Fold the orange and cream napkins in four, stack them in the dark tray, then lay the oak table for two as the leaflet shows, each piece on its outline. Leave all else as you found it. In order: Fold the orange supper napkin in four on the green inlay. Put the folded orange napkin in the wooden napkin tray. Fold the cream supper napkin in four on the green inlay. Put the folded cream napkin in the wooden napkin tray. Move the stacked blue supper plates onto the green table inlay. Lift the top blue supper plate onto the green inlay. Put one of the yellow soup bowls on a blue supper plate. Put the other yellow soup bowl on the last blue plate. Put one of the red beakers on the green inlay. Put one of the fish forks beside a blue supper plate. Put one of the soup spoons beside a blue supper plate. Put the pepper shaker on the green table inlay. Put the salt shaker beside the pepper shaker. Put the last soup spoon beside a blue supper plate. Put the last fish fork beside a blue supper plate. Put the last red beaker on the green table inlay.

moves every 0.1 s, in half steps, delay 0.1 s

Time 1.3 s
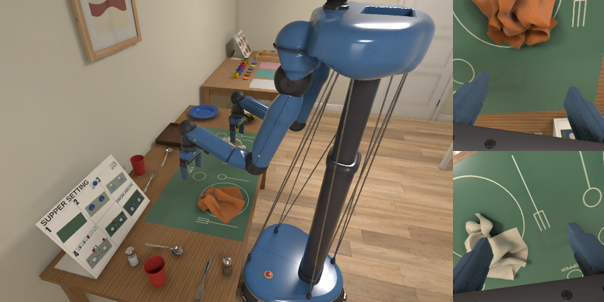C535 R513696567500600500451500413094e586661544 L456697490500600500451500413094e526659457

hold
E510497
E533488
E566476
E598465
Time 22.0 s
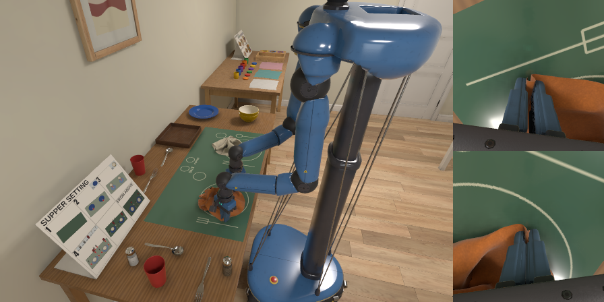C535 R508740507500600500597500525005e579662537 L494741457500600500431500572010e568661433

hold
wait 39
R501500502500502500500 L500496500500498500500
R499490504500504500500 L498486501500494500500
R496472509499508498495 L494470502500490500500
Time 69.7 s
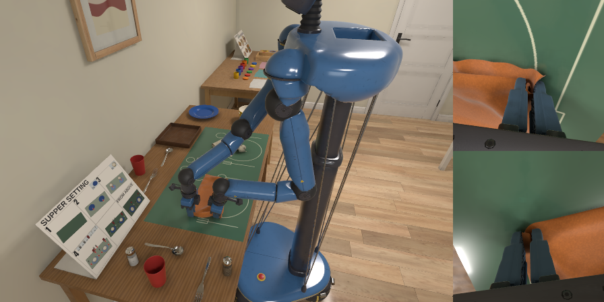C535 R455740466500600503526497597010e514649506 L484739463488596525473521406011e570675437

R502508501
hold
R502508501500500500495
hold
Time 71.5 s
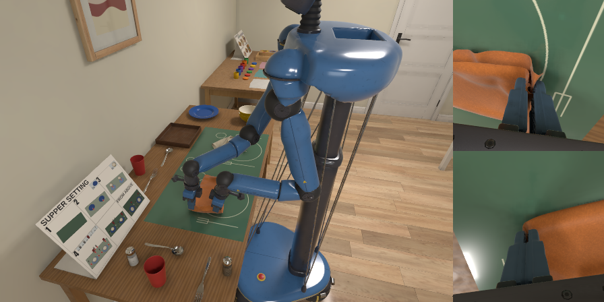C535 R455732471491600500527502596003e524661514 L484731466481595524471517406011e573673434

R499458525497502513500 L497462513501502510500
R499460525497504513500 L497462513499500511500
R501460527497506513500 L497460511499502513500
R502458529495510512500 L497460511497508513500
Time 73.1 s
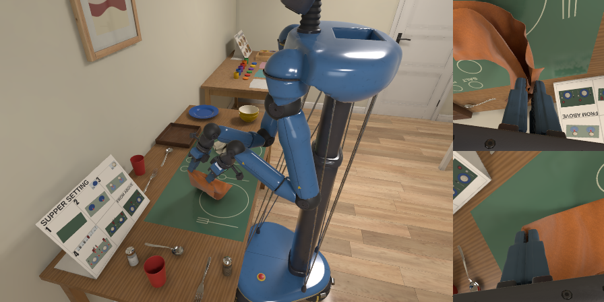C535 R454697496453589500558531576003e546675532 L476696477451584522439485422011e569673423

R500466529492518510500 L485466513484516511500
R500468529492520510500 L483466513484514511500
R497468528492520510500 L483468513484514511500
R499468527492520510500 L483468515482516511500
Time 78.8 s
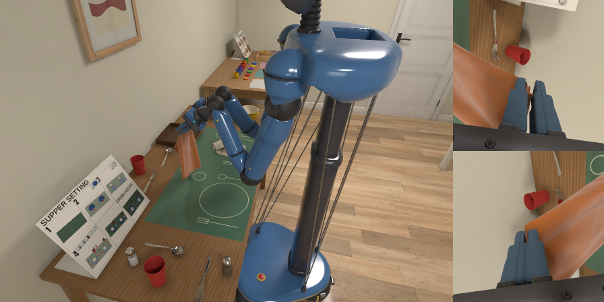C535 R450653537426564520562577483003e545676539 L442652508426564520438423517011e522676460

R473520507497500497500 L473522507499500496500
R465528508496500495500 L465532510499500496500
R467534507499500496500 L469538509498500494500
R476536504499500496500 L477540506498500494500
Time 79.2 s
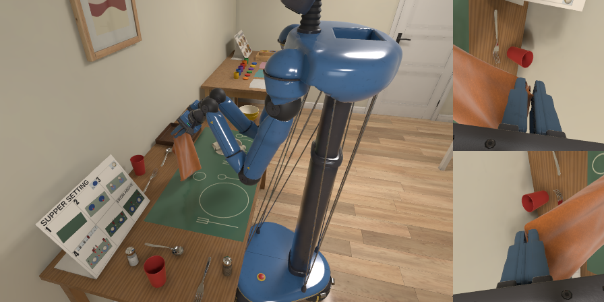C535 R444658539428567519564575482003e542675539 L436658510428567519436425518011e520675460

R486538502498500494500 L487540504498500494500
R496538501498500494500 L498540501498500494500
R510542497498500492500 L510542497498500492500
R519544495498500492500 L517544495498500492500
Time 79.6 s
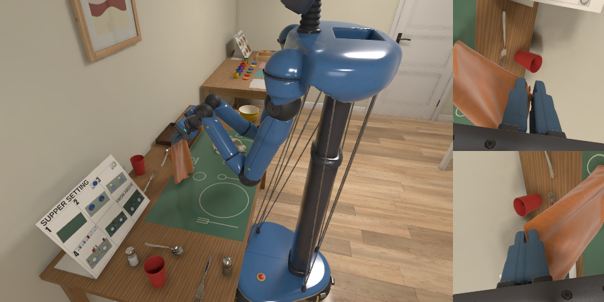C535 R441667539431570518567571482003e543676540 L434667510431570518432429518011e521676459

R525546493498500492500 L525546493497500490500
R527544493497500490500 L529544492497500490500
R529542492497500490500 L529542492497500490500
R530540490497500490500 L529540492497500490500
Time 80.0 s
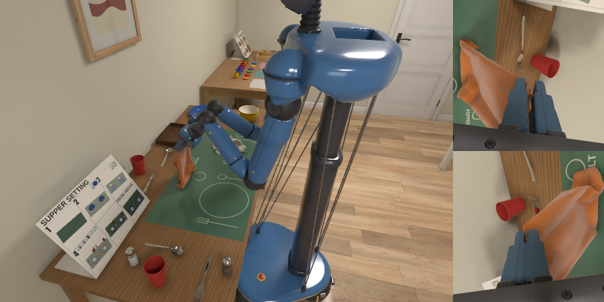C535 R447677538436575517572566480003e549677541 L439678509436575517427434520011e525677455

R530540490497500490500 L530538490497500490500
R532538489497500490500 L532538487498500492500
R532536487497500490500 L532538487498500492500
R533536485497500490500 L533538485497500490500
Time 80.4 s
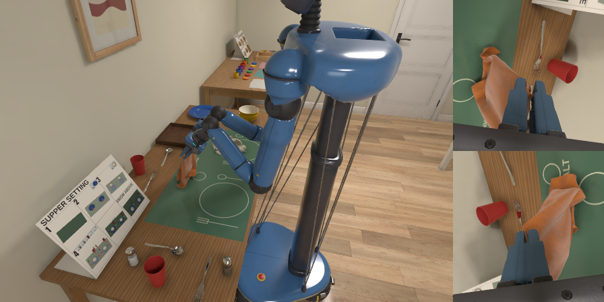C535 R454686536441579516577561479003e556678542 L446687506442580515423440521011e530679451

R533536485498500492500 L533536485497500490500
R534538487498500492500 L534536487497500490500
R534536487497500490500 L536536486497500490500
R536536486497500490500 L534536487497500490500
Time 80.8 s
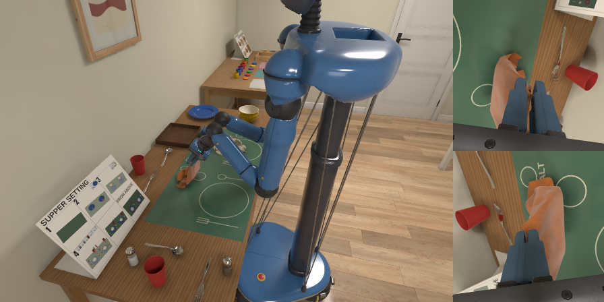C535 R460694533446583515580556478003e562679543 L452694504447584514419445522011e536679446

R536536486497500490500 L534536487497500490500
R534536487497500490500 L534538487497500490500
R534536487497500490500 L534536487497500490500
R534536487495500491500 L534536487497500490500
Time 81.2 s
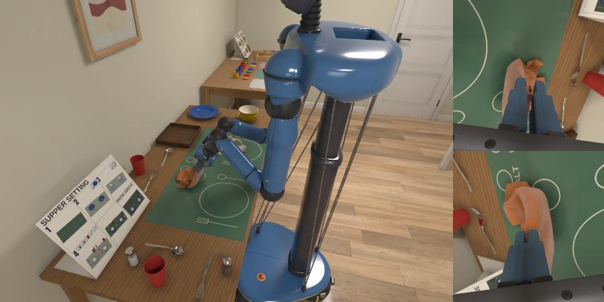C535 R469703529453587513584549477003e567680544 L461703500454588512415452523011e541680441

R534536487497500490500 L534536487497500490500
R534538487497500490500 L534536487497500490500
R534536487497500490500 L534536487497500490500
R534536487497500490500 L534536487497500490500
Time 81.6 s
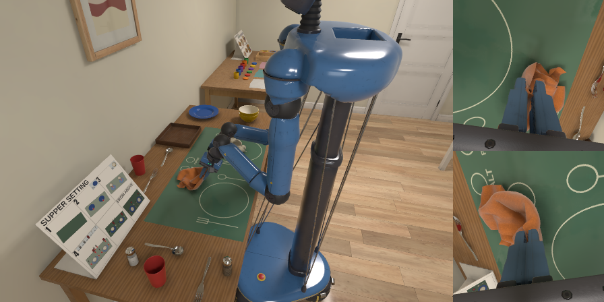C535 R476711526459591511587542476003e572680546 L468711497460591510412459524011e545679437

R534536487497500488500 L536536486497500490500
R534536487497500488500 L536536486497500490500
R536534486497500490500 L534534487497500490500
R536534486497500490500 L534534487497500490500
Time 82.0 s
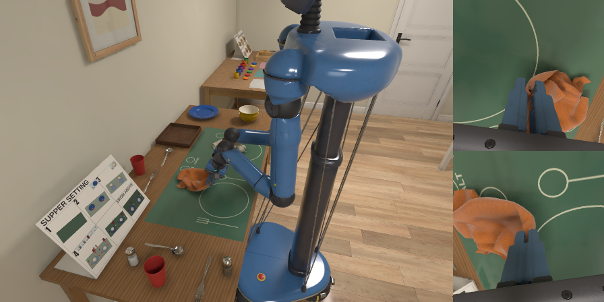C535 R484719523466594509590535475003e576679548 L476720494467594508409466525011e549679432

R536534486497500490500 L536534486497500490500
R536534486495500491500 L536534486497502490500
R536534486495500489500 L536534486499500488500
R536532488497500488500 L537534485499500488500
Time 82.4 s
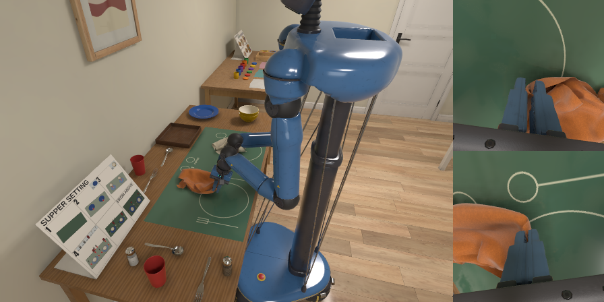C535 R491726520472596507592529475003e579679550 L483726491473596507407472526011e552678429

R536530488497500488500 L536532486497500490500
R534530487497500488500 L532528489497500490500
R524522489498500492500 L525520491498500492500
R515514494499500496500 L515514494498500494500
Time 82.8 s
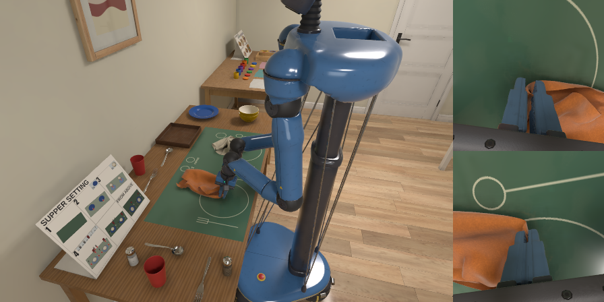C535 R499734517481598505595519474003e581679551 L492734488482598505405481526011e554677425

R508506498 L508506498
R502500499499500498500
hold
R500500500
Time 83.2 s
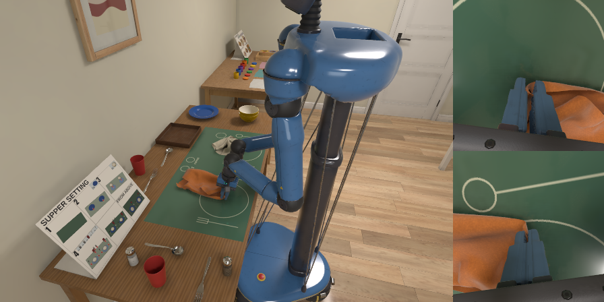C535 R501735517483598505595518474003e582679551 L493735488484599504405483526011e555677425

hold
R500500500500500500528
R500502500
R501498502500500500540
R498474507500500500533
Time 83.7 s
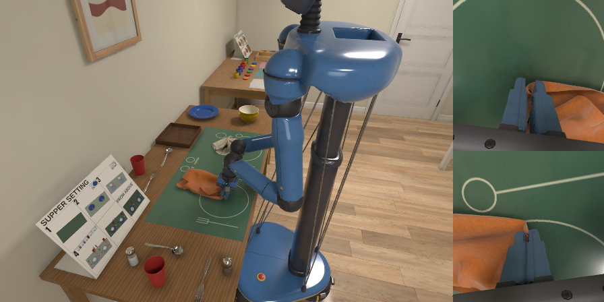C535 R501736517483598505595518474012e582679551 L493735488484599504405483526011e555677425

R494454508500500500524
R491456507499500496500
R487466506498500494500
R476472504498500492500
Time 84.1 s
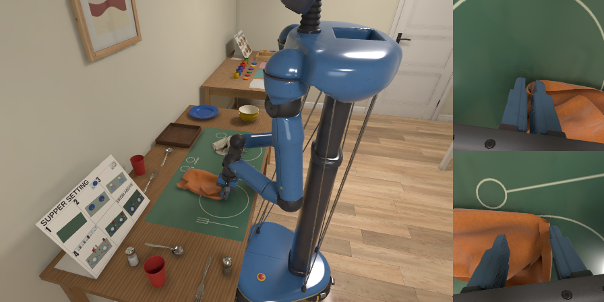C535 R500728518484599504595517474050e581679550 L493735488484599504405483526011e555677425

R467476501498500492500
R459480501499500490500
R452484501499500490500
R443486497498500492500
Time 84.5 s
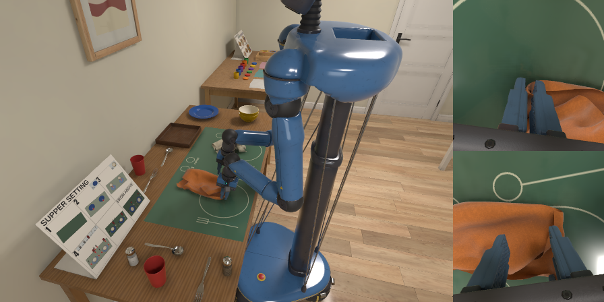C535 R493723519490599503596510474050e572680546 L493735488484599504405483526011e555677425

R436488495498500492500
R430490494497500490500
R434494495498500492500
R449496497499500496500
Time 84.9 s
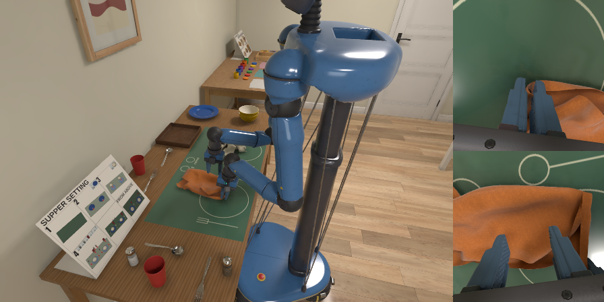C535 R479720518497600501596503474050e555678541 L493735488484599504405483526011e555677425

R468498496499500498500 L500500500
R487498497
hold
hold
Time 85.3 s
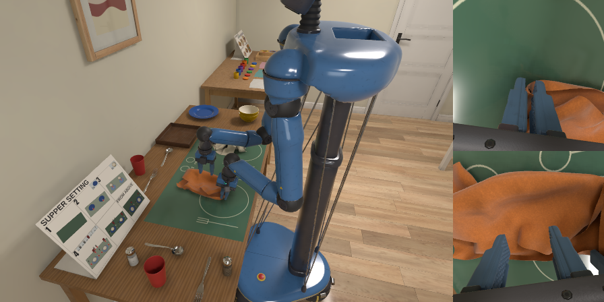C535 R471720517500600500596500474050e546676539 L493735488484599504405483526011e555677425

hold
R499500498500504500500 L500500500502500501500
R501500496500510500497 L500500500507500502500
R501502489500520500500 L500500500511502501500
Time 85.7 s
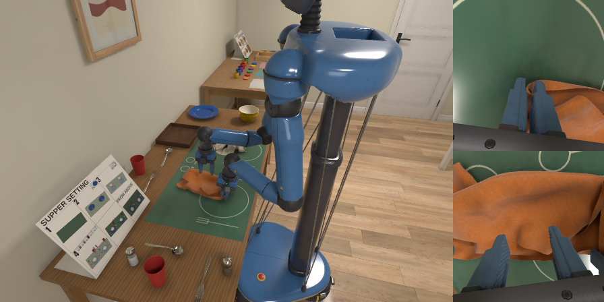C535 R471720517500600500596500472050e547676538 L493735488483598505405483526011e555677425

R503502487500528500500 L500500500515502502500
R502502485500532500500 L499498498518500503500
R502504483500534500497 L501498498518502503500
R502506483500534500500 L500500500519502503500
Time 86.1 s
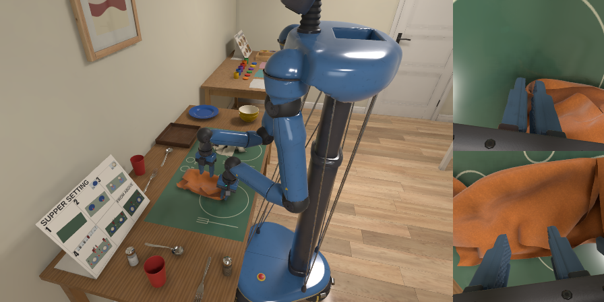C535 R471720514500600500589500454047e546676538 L493735488482597516405478524011e560675422

R502508483500534500500 L500500500519500503500
R502510483498532501500 L500500500518502503500
R500512484498532501500 L501500502518502505500
R502516483500532500500 L502500499519500503500
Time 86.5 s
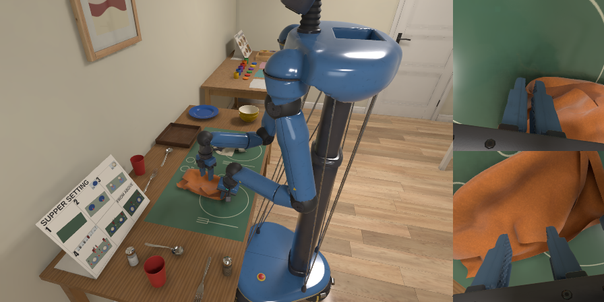C535 R472722510500600500574500433044e546676537 L493735488480593530406473522011e566673420

R501524481500528500497 L500498500519502503500
R502538483500524500500 L500500500517502502500
R502548485500522500500 L500500500515502502500
R501542487500516500500 L500500500511500503500
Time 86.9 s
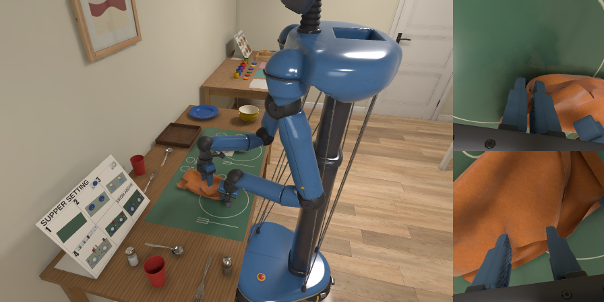C535 R472728507500600500557500418044e546676536 L493735488478588543407468519011e573671421

R500526492498508501500 L500500500507500502500
R501512496498504501500
hold
hold
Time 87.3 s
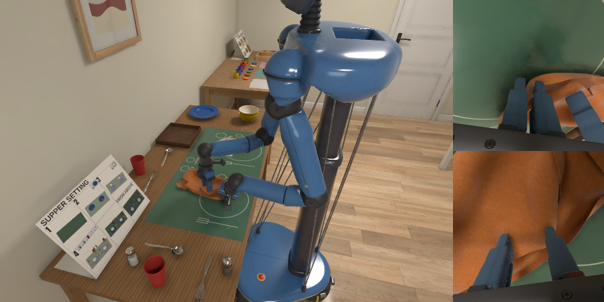C535 R472735505500600500550500413041e546676535 L493735488477585548408465518011e575671422

R501504502
R501508502
R500510500
R500512500
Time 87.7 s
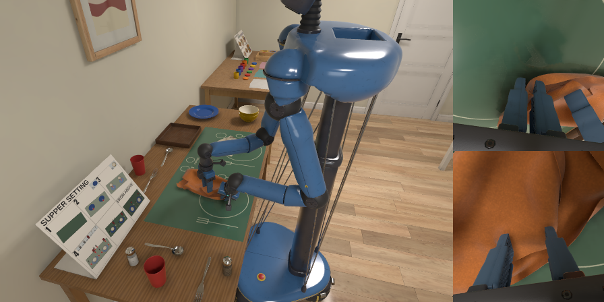C535 R472736505500600500550500413041e546676535 L493735488477585548408465518011e575671422

R500510500
R500510500
hold
hold
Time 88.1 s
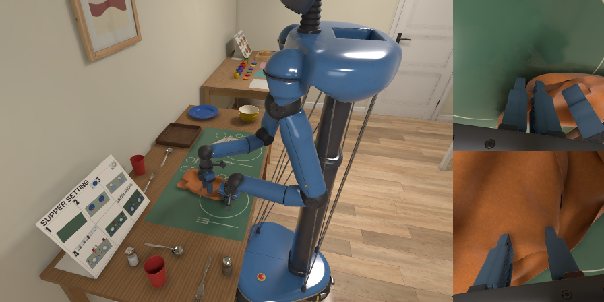C535 R472738505500600500550500413041e546676535 L493735488477585548408465518011e575671422

hold
hold
R500506500
R500512500
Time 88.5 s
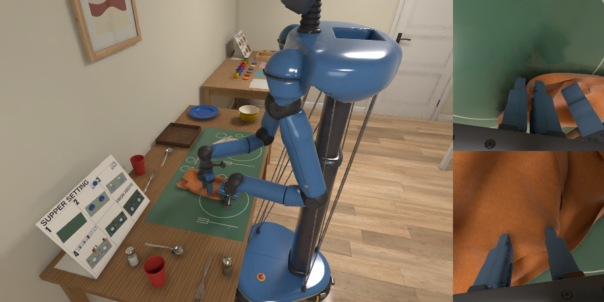C535 R472738505500600500550500413041e546676535 L493735488477585548408465518011e575671422

R500510500
R501506502
R502504501
hold
hold
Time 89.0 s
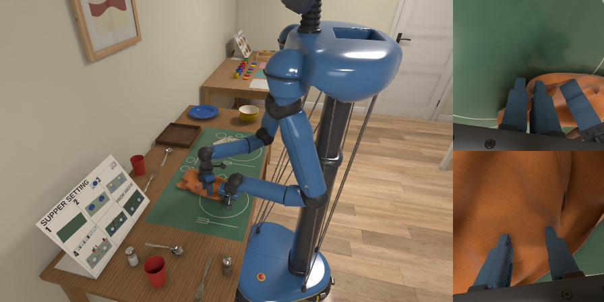C535 R472740505500600499550500413041e546676535 L493735488477585548408465518011e575671422

hold
hold
R501506502502500499490
hold
R502504501
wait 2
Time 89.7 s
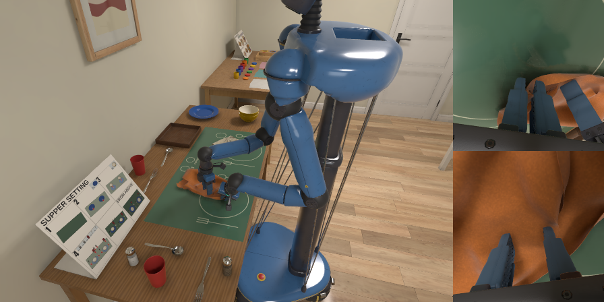C535 R472740505500600500550500413032e545676535 L493735488477585548408465518011e575671422

R501506502
R501506502500500500490
hold
R501504502502500499497
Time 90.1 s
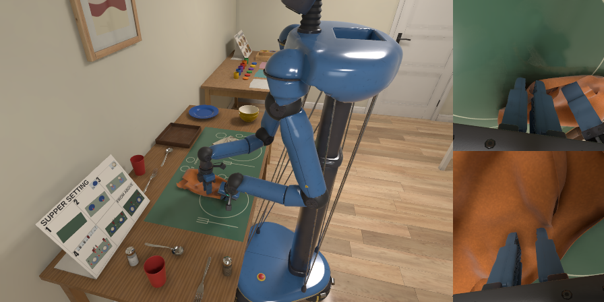C535 R472740504500600499550499413022e545676535 L493735488477585548408465518011e575671422

hold
R501506502501500502490
hold
R501504504502500499495
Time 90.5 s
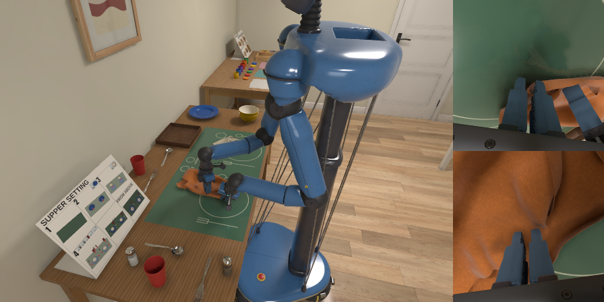C535 R472740504500600499550499413009e546676535 L493735488477585548408465518011e575671422

R501506504502500499495
hold
hold
R501504502
hold
R501506502
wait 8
R501504502
hold
R501506502
hold
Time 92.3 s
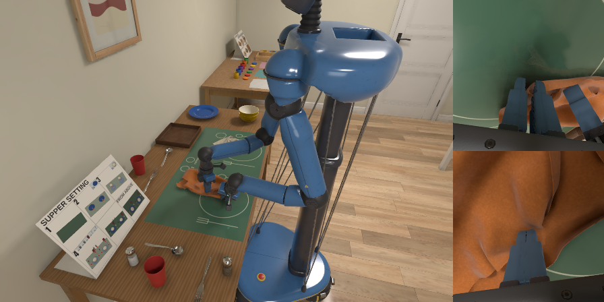C535 R472740504500600500550500413000e546676535 L493735488477585548408465518011e575671422

hold
hold
hold
hold
hold
hold
hold
hold
hold
hold
R501504502
hold
R501506502
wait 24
R501500504
R501492504500500500510
R499480502
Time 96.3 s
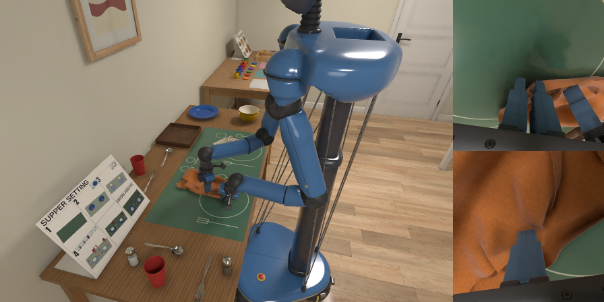C535 R472740505500600500550500413000e546676535 L493735488477585548408465518011e575671422

R500470500500500500527
R500466500
R500464500500500500528
R500464500
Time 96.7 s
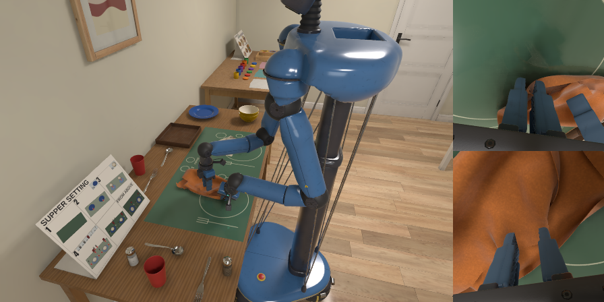C535 R472733505500600500550500413034e546676535 L493735488477585548408465518011e575671422

R500468500500500500509
R500476500
R500484500
hold
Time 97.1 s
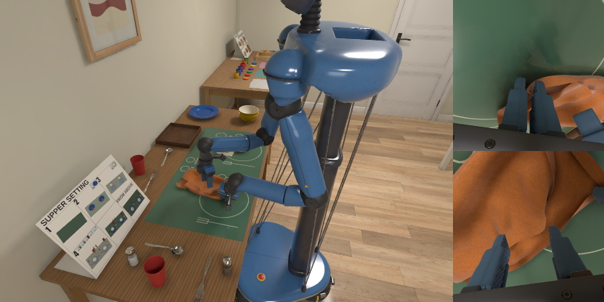C535 R472727505500600500550500413050e546676535 L493735488477585548408465518011e575671422

hold
R500500500
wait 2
R502504499500502500500
R502510499500504500500
R504518499502506499500
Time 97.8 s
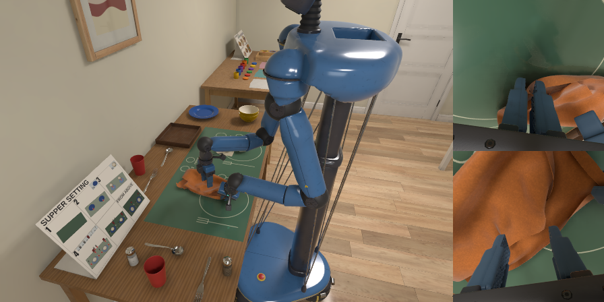C535 R472727505500600500549500413050e546676535 L493735488477585548408465518011e575671422

R505524496502508499500
R507528496500510500500
R508530498500512500500
R506528498500512500500
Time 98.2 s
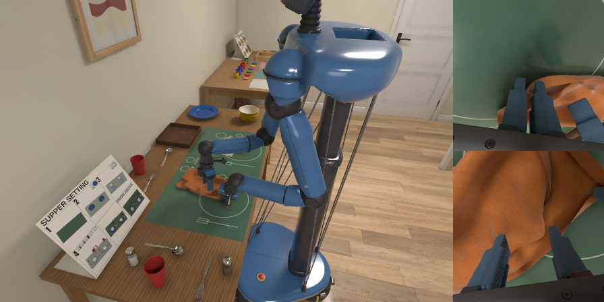C535 R473732504500600500544500410050e547676535 L493735488477585548408465518011e575671422

R505524496500510500500
R505518496500508500500
R504512499
R502506499498502501500
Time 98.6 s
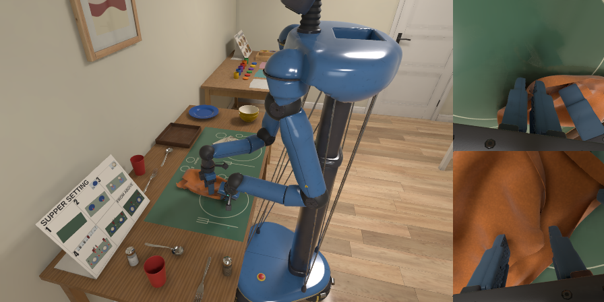C535 R474737504500600501536500407050e547676535 L493735488477585548408465518011e575671422

R500502500
hold
hold
R500500500
R500506500
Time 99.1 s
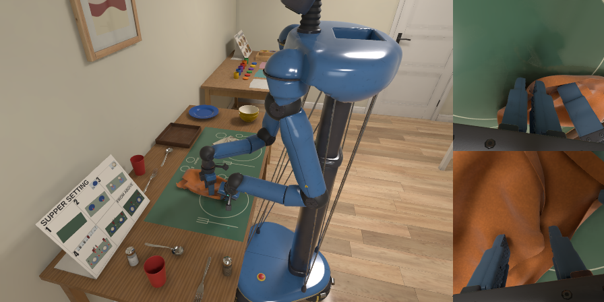C535 R474738504500600500536500407050e548676536 L493735488477585548408465518011e575671422

R500514500
R500512500
R500508500
R502508499
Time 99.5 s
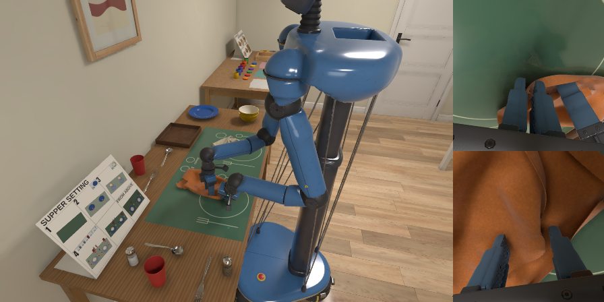C535 R474740504500600500536500407050e548676536 L493735488477585548408465518011e575671422

hold
R500506500
hold
hold
R502506499500500500490
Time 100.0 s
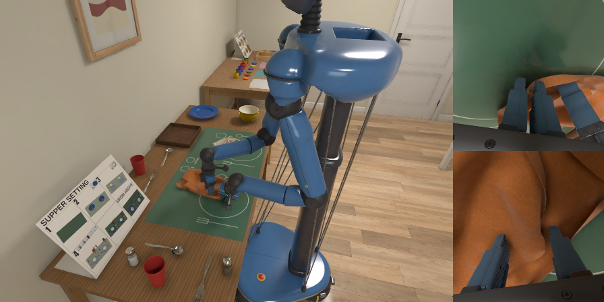C535 R474740504500600500535500406050e547676535 L493735488477585548408465518011e575671422

R502506499500500500490
R500506500499500498490
hold
hold
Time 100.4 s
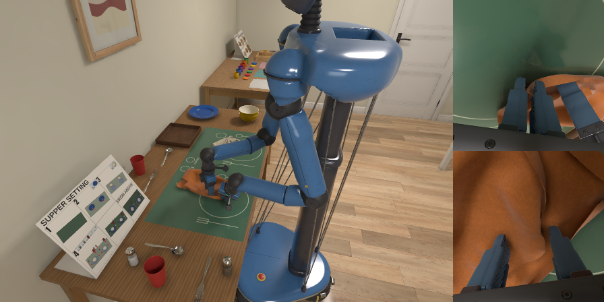C535 R474740504500600500535501406050e547676535 L493735488477585548408465518011e575671422

R502506499500500500490
R502506501500500500490
hold
R502506501499500498490
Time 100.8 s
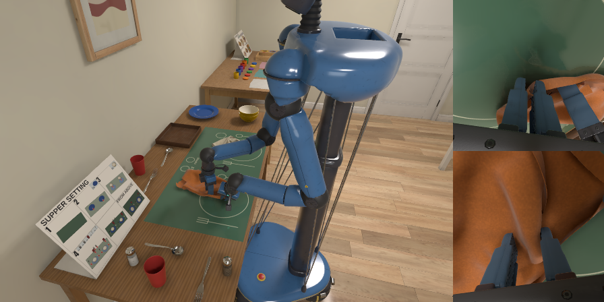C535 R474740504500600501535501406031e547676535 L493735488477585548408465518011e575671422

R502506501499500498490
R502506499499500498492
hold
hold
